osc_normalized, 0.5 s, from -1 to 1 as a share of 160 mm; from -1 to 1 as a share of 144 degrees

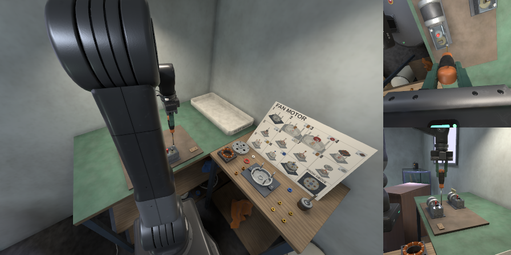R 447 -121 1104, 0 0 -100, 100 0 0, 31. Camera -90 -30 1528, 71 -26 -66, -35 -94 0

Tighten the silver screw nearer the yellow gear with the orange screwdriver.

[0.000, 0.011, -0.005, 0.000, -0.001, 0.430, 1.00]
